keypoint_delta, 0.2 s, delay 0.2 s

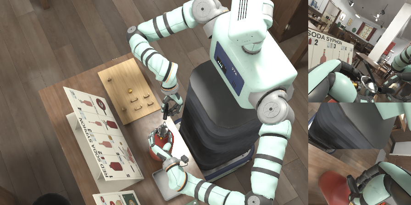R 76 1414 587, -44 80 -41, 90 42 -14, 11, tips 13 25 104, 18 48 106, 4 50 105. L 58 1419 500, 18 18 97, 98 0 -18, 37, tips 13 -14 104, 18 -63 105, 3 -64 105. Base. Camera 1677, 2 91 40, 100 -2 0

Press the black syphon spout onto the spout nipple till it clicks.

R497497485514509503494500508t501507498i499493498m500498499 L500500500486500502515500497t500491499i500506499m500504499 B500500500
